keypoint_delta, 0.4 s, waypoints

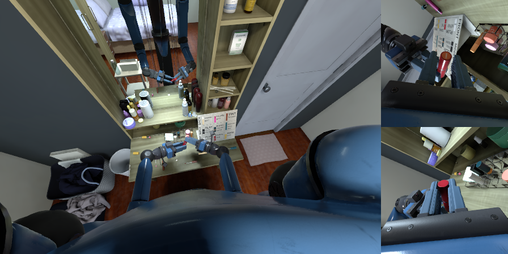R -16 722 364, -89 11 44, 36 76 54, 19. L -48 751 333, 84 33 43, -54 38 75, 29. Base. Camera 893, 0 85 53, 100 0 0

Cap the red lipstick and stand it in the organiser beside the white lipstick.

R500500500507514510493486490 L464487487494520494497516498 B500500500
